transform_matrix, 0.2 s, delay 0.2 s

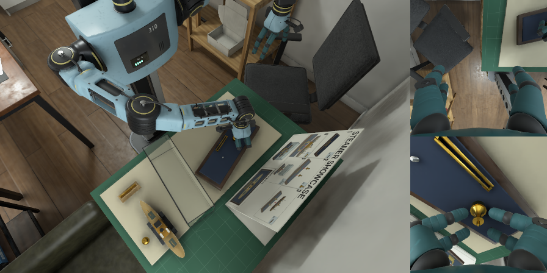R 510 100 858, 6 9 -99, -83 55 0, 28, tips 19 -22 109, 19 22 109, -19 22 109, -19 -22 109. L 378 366 1084, 0 0 -100, 0 -100 0, 112, tips 19 66 131, 19 -66 131, -19 -66 131, -19 66 131. Base. Camera 702 -278 1687, -32 30 -90, 69 72 0
right matrix: -0.551 -0.832 0.059 0.510 -0.828 0.554 0.086 0.100 -0.105 -0.002 -0.995 0.858; gripper: 0.028; thumb: 0.019 -0.022 0.109; index: 0.019 0.022 0.109; middle: -0.019 0.022 0.109; ring: -0.019 -0.022 0.109
left matrix: 1.000 0.000 -0.002 0.378 0.000 -1.000 -0.002 0.366 -0.002 0.002 -1.000 1.084; gripper: 0.112; thumb: 0.019 0.066 0.131; index: 0.019 -0.066 0.131; middle: -0.019 -0.066 0.131; ring: -0.019 0.066 0.131
base: 0.000 0.000 0.000

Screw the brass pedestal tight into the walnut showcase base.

right matrix: -0.323 -0.946 0.034 0.506 -0.941 0.325 0.097 0.102 -0.103 -0.001 -0.995 0.856; index: 0.019 0.023 0.109; middle: -0.019 0.021 0.108; ring: -0.019 -0.021 0.109
left matrix: 1.000 0.000 -0.002 0.378 0.000 -1.000 -0.001 0.366 -0.002 0.001 -1.000 1.083
